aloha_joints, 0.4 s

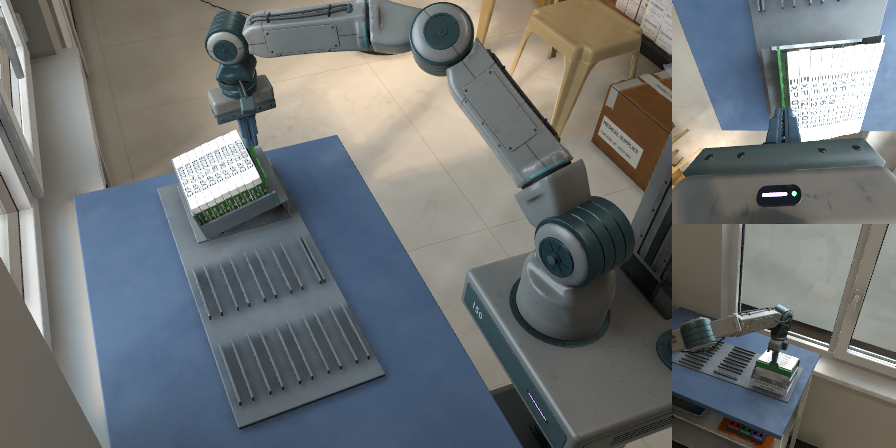R joints -104 -57 -121 65 -49 85 63, 460 -485 156, -7 -1 -100, 100 5 -7, 2. Torso joints 525. Base. Camera 648 541 976, -23 -66 -71, -94 34 0
[-1.809, -0.991, -2.109, 1.130, -0.857, 1.477, 1.099, 0.02, 0.525, 0.000, 0.000, 0.000]

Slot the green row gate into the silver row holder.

[-1.799, -1.000, -2.113, 1.154, -0.865, 1.453, 1.105, 0.00, 0.525, 0.000, 0.000, 0.000]
